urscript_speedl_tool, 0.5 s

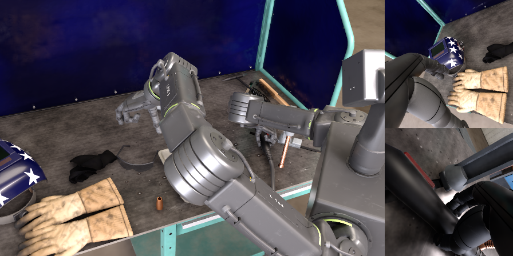R 332 1009 1202, 2 98 -21, 100 0 9, 22, tips 13 21 104, 20 54 105, 5 56 105, -9 34 54, -18 33 48. L -99 606 778, 0 100 0, 93 0 -37, 81, tips 13 11 103, 20 -89 104, 6 -90 105, -8 -34 56, -18 -33 50. Camera 1913, 3 62 79, 100 -5 0

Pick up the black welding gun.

speedl(in_tool([-0.018, -0.016, -0.034, 0.00, 0.00, 0.00]), a=5) # right
rq_move(235) # right
set_thumb([0.000, 0.005, -0.005]) # right
set_index([0.000, -0.003, -0.004]) # right
set_middle([-0.001, -0.005, -0.003]) # right
set_ring([0.000, 0.000, -0.005]) # right
set_little([0.001, 0.000, -0.005]) # right
speedl(in_tool([-0.044, -0.020, -0.010, 0.26, -0.01, 0.35]), a=5) # left
rq_move(114) # left
set_thumb([0.000, -0.043, 0.003]) # left
set_index([0.001, 0.051, 0.002]) # left
set_middle([0.000, 0.045, 0.000]) # left
set_ring([0.000, 0.000, 0.000]) # left
set_little([0.000, 0.000, 0.000]) # left
